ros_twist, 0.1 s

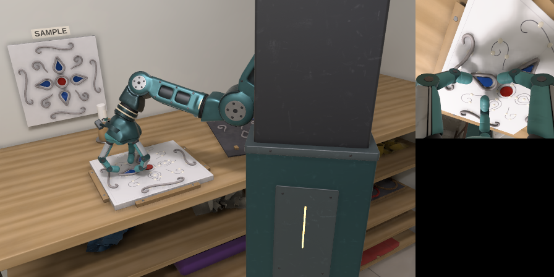R 58 480 30, 0 0 -100, 67 -74 0, 50, tips 0 -33 137, 29 17 138, -29 17 138. Base. Camera -808 30 538, 89 22 -41, 22 -97 -4

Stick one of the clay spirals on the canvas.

twist: {linear: {x: 0.104, y: -0.076, z: 0.007}, angular: {x: 0.00, y: 0.00, z: -0.31}}
gripper: {position: 0.040}
thumb: {thumb_x: 0.000, thumb_y: 0.000, thumb_z: 0.000}
index: {index_x: 0.000, index_y: 0.000, index_z: 0.000}
middle: {middle_x: 0.000, middle_y: 0.000, middle_z: 0.000}
cmd_vel: {linear: {x: 0.000, y: 0.000}, angular: {z: 0.00}}
